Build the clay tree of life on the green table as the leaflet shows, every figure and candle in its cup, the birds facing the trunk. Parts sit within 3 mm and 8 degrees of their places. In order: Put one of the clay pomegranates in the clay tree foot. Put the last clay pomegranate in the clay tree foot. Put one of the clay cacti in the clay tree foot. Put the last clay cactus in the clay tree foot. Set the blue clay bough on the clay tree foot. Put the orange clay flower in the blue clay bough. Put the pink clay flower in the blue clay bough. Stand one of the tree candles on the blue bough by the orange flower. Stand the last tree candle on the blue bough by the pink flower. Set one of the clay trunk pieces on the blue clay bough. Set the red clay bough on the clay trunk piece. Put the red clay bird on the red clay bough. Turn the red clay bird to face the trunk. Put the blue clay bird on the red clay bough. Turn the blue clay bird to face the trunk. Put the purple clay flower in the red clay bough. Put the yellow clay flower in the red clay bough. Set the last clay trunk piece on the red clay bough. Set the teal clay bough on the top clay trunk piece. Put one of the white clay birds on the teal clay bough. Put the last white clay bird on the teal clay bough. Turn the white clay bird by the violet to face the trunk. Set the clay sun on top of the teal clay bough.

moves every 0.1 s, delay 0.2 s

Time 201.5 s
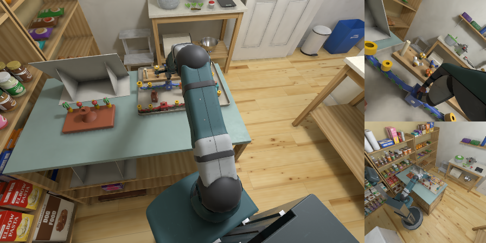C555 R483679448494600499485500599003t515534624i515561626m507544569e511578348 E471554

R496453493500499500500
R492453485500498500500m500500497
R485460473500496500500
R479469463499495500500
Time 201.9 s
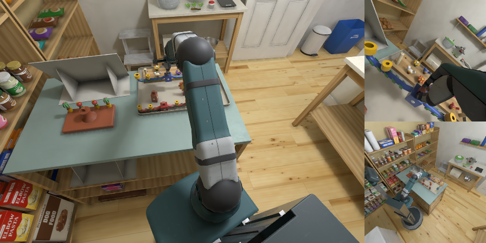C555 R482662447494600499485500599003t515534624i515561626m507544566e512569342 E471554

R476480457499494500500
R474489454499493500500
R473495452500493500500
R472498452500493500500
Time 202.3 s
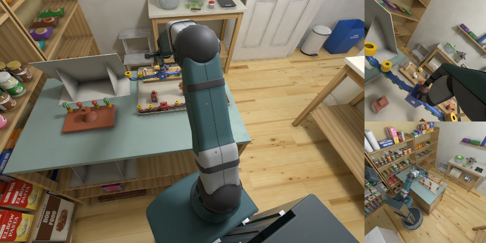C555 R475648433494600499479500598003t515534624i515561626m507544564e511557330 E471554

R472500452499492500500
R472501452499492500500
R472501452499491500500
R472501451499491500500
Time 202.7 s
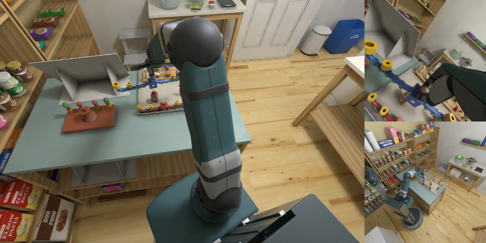C555 R465647416494600499469499595003t515534624i515561626m507544564e509549318 E471554

R472501451499491500500
R471501452499490500500
R471501452499490500500
R471501451500489500500
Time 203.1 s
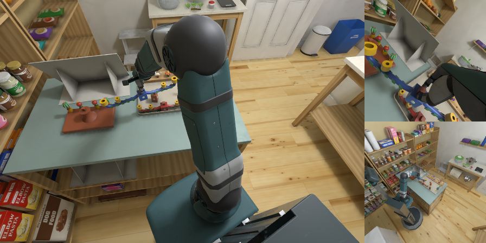C555 R453648393495600498456500590003t515534624i515561626m507544564e509544308 E471554

R471501450500489500500
R471500451499489500500
R471500451499489500500
R471501451500488500500
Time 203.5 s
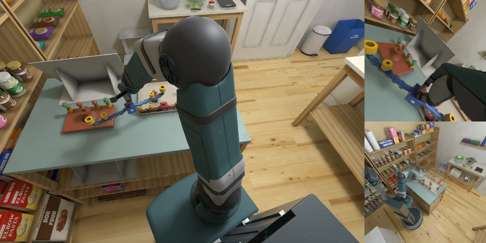C555 R443649375495600497444500583003t515534624i515561626m507544564e508541300 E471554

R471501450500488500500
R471501450499488500500
R471501449499487500500
R471500450500487501500
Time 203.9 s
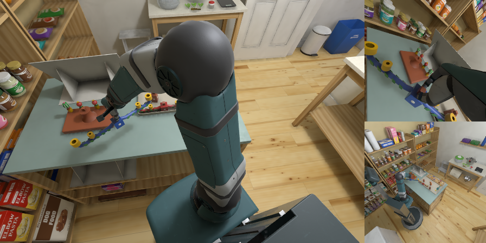C555 R431649353496600496429500571003t515534624i515561626m507544564e507540294 E471554

R471500450500487501500
R471501449499487500500
R471501449499487500500t500508498m500501500
R471501449499488500500
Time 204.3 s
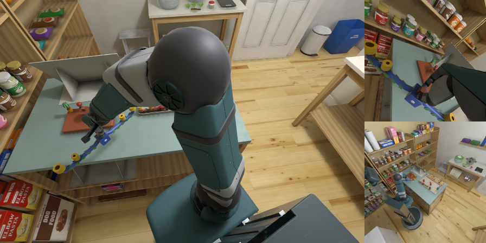C555 R420650333497600496417500556003t515534624i515561626m507544564e505540289 E471554

R471501449499488501500
R472501449499488501500
R472501449500488500500
R472500449500488500500
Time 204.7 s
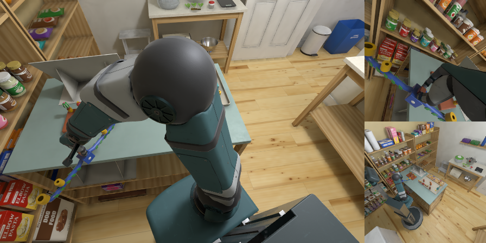C555 R410651316498600494409501542003t515534624i515561626m507545563e501541286 E471554

R473500451499489501500
R476501455499490501500
R480500462499492500500
R484500470499494500500
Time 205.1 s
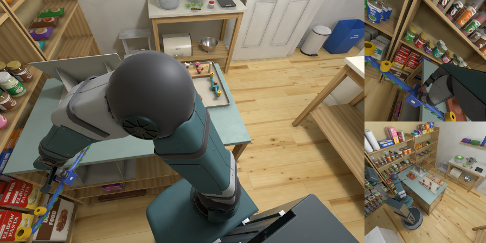C555 R399651296499600494403501526003t515534624i515561626m507545563e494543282 E471554

R489500479500496501500
R494500486500497501500
R497498492
hold
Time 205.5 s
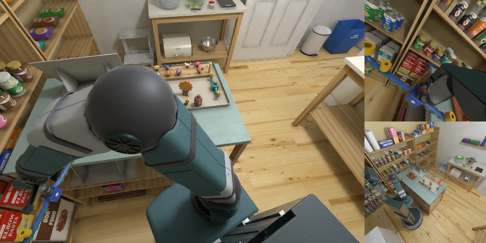C555 R391652281500600494401501515003t515534624i515561626m507545563e490545279 E471554

hold
hold
R500499500 B500500498
B500500493
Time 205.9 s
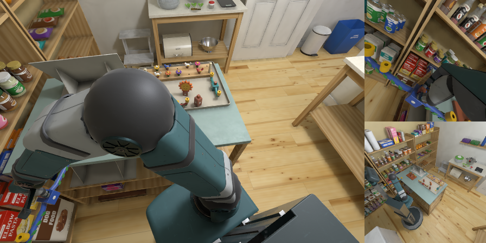C555 R390652279499600494401500514003t515534624i515561626m507545563e489545279 E471554

B500500486
B500500479
R501499501 B500500471
B500500464
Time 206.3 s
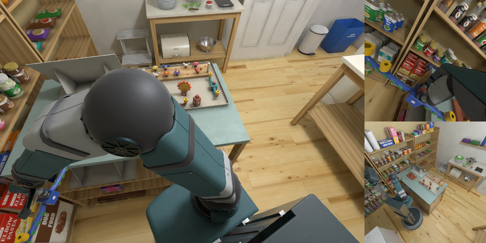C555 R390652279499600494401500514003t515534624i515561626m507545563e489545279 E471554

R500499501 B500500457
B500500451
B500500446
R501499501 B500500440
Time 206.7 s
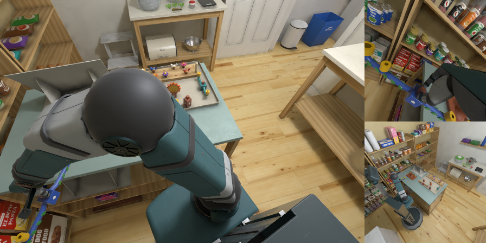C555 R390652279499600494401500514003t515534624i515561626m507545563e489545279 E471554

Rt502508498i501491497 B500500435
B500500430
B500500426
B500500422
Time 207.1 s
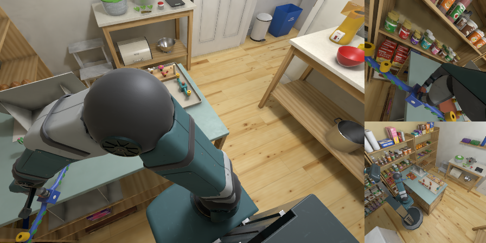C555 R390652280499600494401500514003t515534624i515561626m507545563e489545279 E471554

B500500419
B500500416
B500500415
B500500414
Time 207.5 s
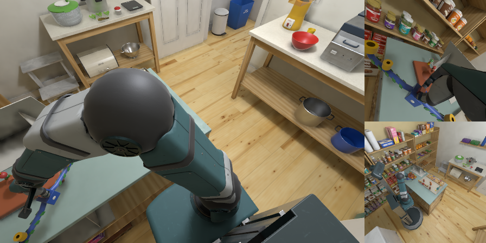C555 R390652280499600494401500514004t516534625i516560625m507545563e489545279 E471554

B500500413
B500500413
B500500414
B500500416
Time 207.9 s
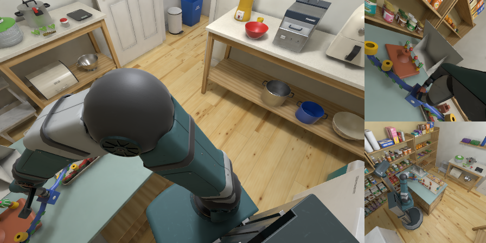C555 R390652280499600494401500514004t516534625i516560625m507545563e489545279 E471554

B500500418
B500500421
B500500424
B500500428
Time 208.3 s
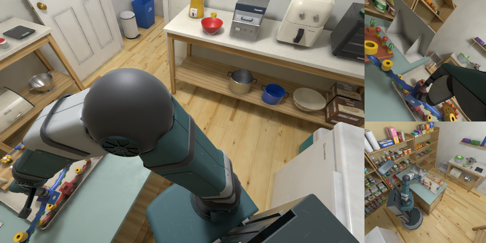C555 R390652280499600494401500514004t516534625i516560625m507545563e489545279 E471554

B500500432
B500500437
B500500443
B500500449
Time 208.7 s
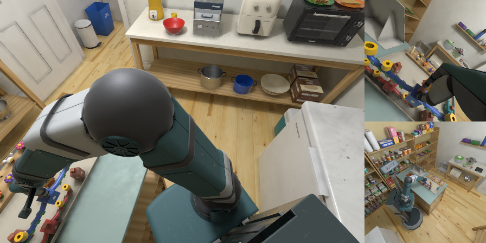C555 R390652280499600494401500514004t516534625i516560625m507545563e489545280 E471554

B500500455
B500500461
B500500468
R500499499 B500500475
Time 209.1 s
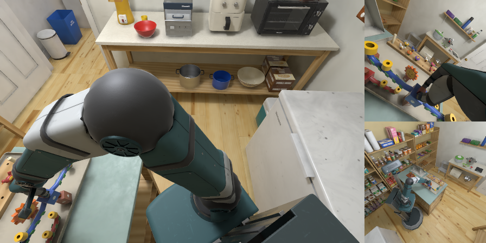C555 R390652280499600494401500514004t516534625i516560625m507545563e489545279 E471554

B500500483
R500499499 B500500491
B499500496
B494500497
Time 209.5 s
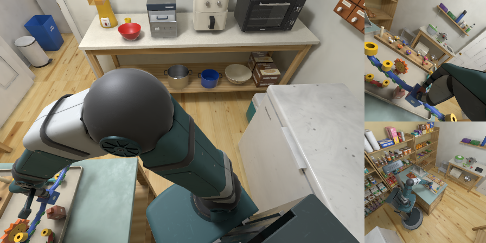C555 R390652279499600494401500514004t516534625i516560625m507545563e489545279 E471554

B486500495
B478500491
B470500487
R501498500 B463501484
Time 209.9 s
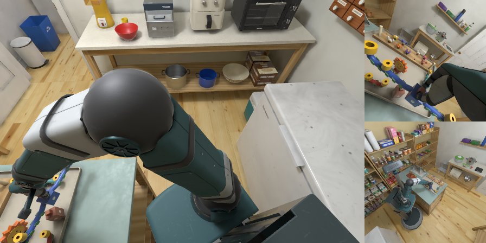C555 R390652279499600494401500514004t516534625i516560625m507545563e489545278 E471554

B455501481
Rt499508498 B449501479
B443501477
B439501474
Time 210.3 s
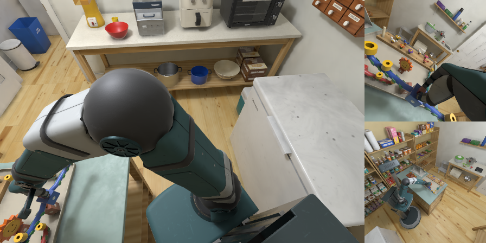C555 R390652279499600494401500514004t516534625i516560625m507545563e489545278 E471554

B434502472
Rt501509498 B431502470
B428502471
B427502471
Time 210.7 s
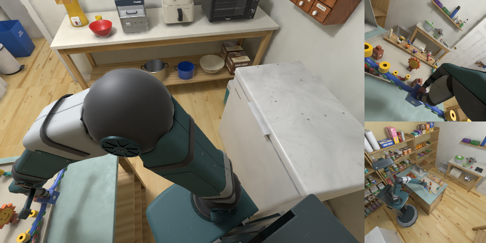C555 R390652279499600494401500514004t514534625i516560625m507545563e491545276 E471554

R500499501 B427502469
B427502469
B429502470
B431502472
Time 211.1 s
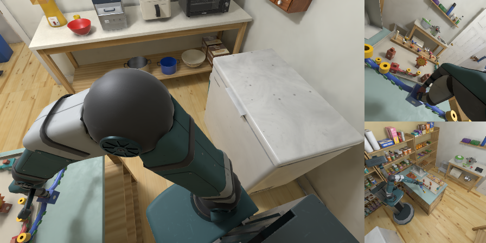C555 R390652279499600494401500514004t514534625i516560625m507545563e489545279 E471554

B435502473
B439502475
B444501477
B450501480
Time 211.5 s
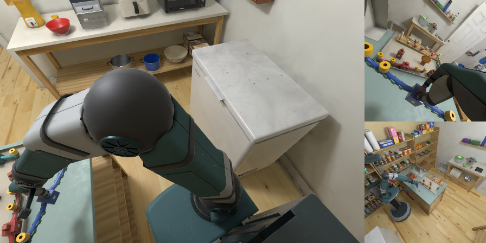C555 R390652279499600494401500514004t514534625i516560625m507545563e489545279 E471554

R500499500 B456501482
R500499500t502509497i501492498 B463501484
B471501488
B479500492
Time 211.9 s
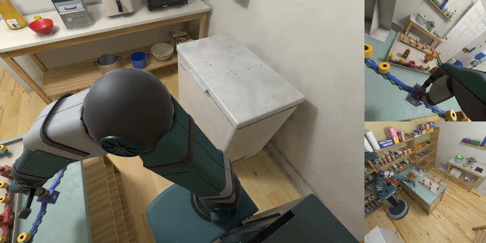C555 R390652280499600494401500514004t514534625i516560625m507545563e489545279 E471555

B487500496
hold
hold
B500500500
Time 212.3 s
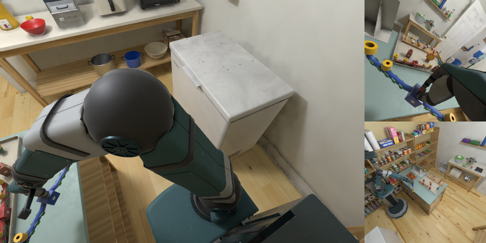C555 R390652279499600494401500514003t515535625i515561626m507545563e489545279 E471554

E511500
E536500
E568500
E592500
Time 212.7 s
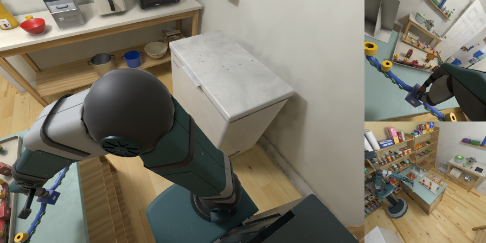C555 R391652280499600494401500514003t516535625i515561626m507545563e489545279 E472554

E597500
E579500
E548500
hold
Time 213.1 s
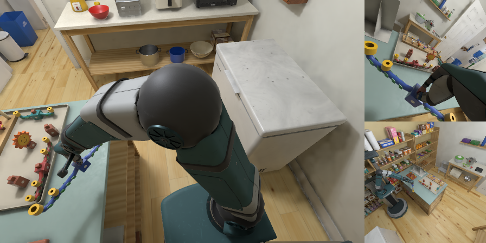C555 R412652313497600494411500545003t516535625i515561626m507545563e506545281 E490554

hold
hold
hold
hold
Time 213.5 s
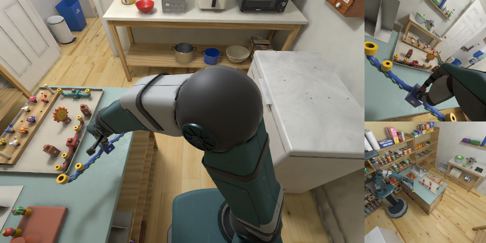C555 R427652327496600495419500559003t516535625i515561626m507545563e514545280 E500554

hold
R494499490500498500500
R486499480500495500500
R478499469500492500500
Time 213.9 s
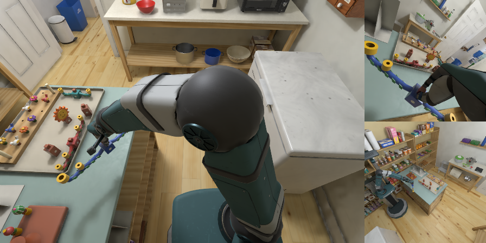C555 R428652327496600495419500559003t516535625i515561626m507545563e514545280 E500554

R473499462500491500500
R470498457500490501500
R468498454500490501500
R467499452500489501500
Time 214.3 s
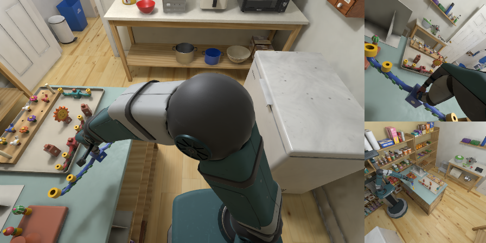C555 R419652316497600495414500551003t516535625i515561626m507545563e511546277 E500554

R467499452500490501500
R467498453499490501500
R468498453499490500500
R468498452500491501500
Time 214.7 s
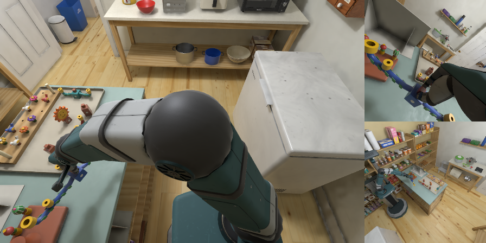C555 R406652297497600494407499537003t516535625i515561626m507545563e505548272 E500554

R468498452500491501500
R468498452500491501500
R467499453499492501500
R467499453499492501500
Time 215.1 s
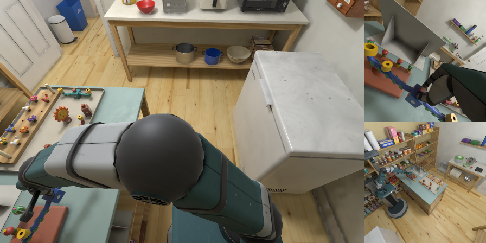C555 R392652278498600494403499524003t516535625i515561626m507545563e497553267 E500554

R469500453499492501500
R472500457500493501500t500507498
R475500462500494501500
R481501471499496501500
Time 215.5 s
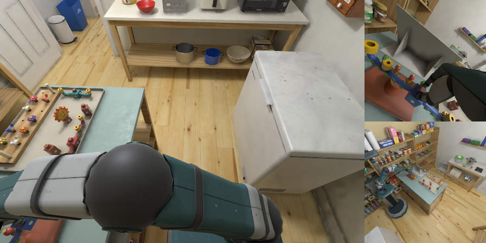C555 R379652259498600493401499512003t516535625i515561626m507545563e488560261 E500554

R487502480499498501500
R493503488
R497504494500499501500
R499504498
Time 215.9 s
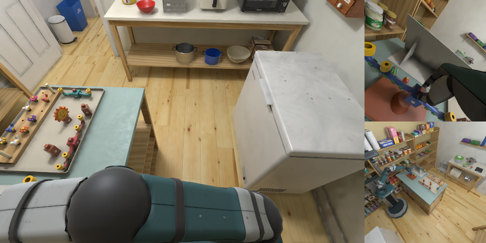C555 R370653247498600492400499505003t515534625i515561626m507545563e482567257 E500554

R500502500
R501501500
hold
hold
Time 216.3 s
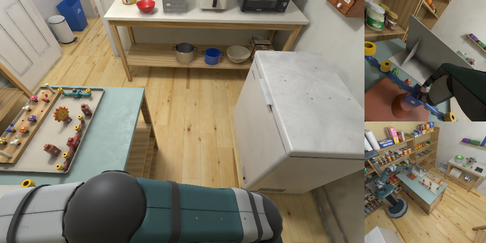C555 R369655245498600492400498504003t515534625i515561626m507545563e480568256 E500554

hold
hold
hold
hold
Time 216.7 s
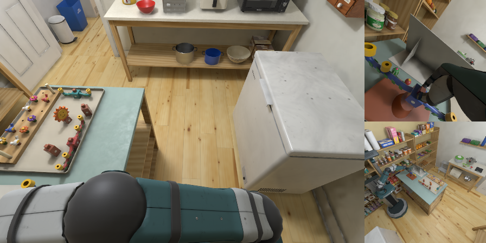C555 R369655245498600492400498504003t515534625i515561626m507545563e480568256 E500554

hold
hold
R502501499
R503503497500499501500
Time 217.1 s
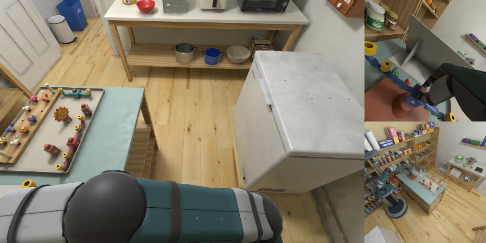C555 R369655245498600492400498504003t515534625i515561626m507545563e480568256 E500554

R502504498
R500504500
R499505501
R498504501
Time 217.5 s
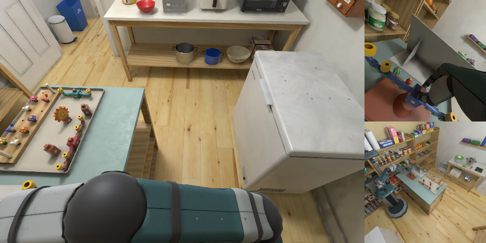C555 R369657244497600493400497504003t515534625i515561626m507545563e480568256 E500554

R499503501
R500503501
R500504500
R500504500
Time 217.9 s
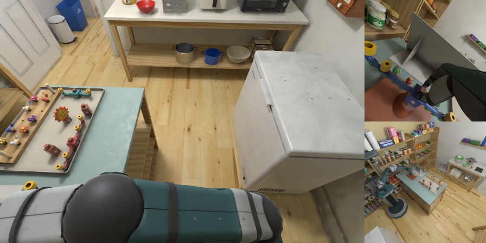C555 R369659245497600493400497504003t515534625i515561626m507545563e479570256 E500554

hold
hold
R501498500
hold
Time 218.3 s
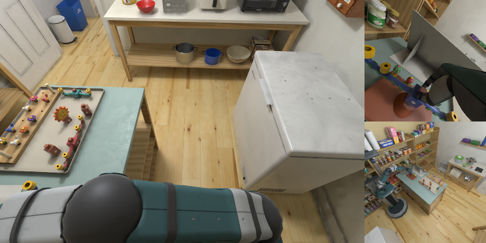C555 R369660245497600493400497504003t515534625i515561626m507545563e479570256 E500554

hold
R500502500500500500500
R501505500
R501506500
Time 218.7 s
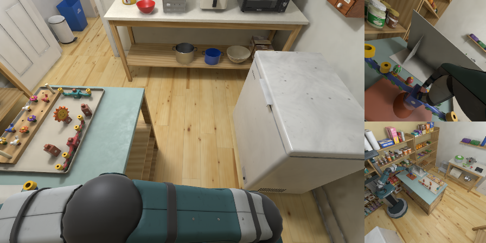C555 R369660245497600493400497504003t515534625i515561626m507545563e479570256 E500554

R501504500
hold
hold
R500499500
